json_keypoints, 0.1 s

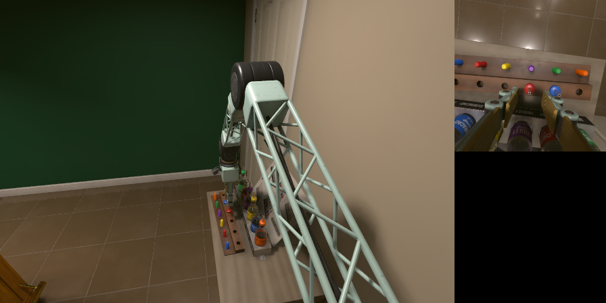R 933 43 126, 0 0 -100, 100 0 0, 50. Base. Camera 69 195 967, 84 -14 -52, -16 -99 0
{"arm": {"points": [933.1, 43.1, 246.0, 897.6, 42.9, 126.2, 967.5, 42.8, 125.9]}, "base": [0.0, 0.0, 0.000]}

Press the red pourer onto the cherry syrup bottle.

{"arm": {"points": [932.6, 42.3, 246.4, 897.7, 42.5, 126.4, 967.7, 42.3, 126.5]}, "base": [0.0, -0.1, 0.000]}
